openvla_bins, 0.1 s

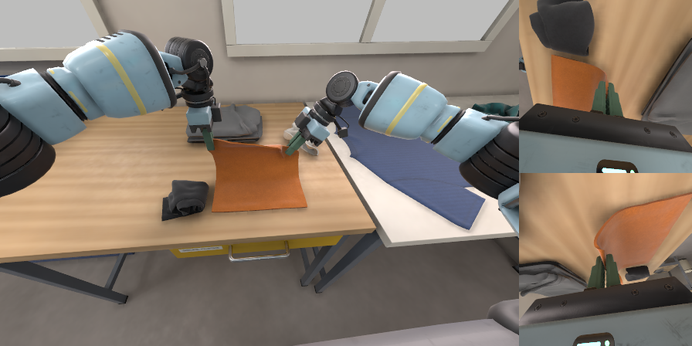R 93 -72 538, -55 62 57, 9 72 -69, 5. L -140 -81 494, 0 71 71, -9 -70 71, 3. Base. Head -6 46. Camera 1218, 0 -70 -72

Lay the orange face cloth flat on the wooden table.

127 127 136 127 129 126 10 128 128 137 129 128 128 0 128 128 128 128 128
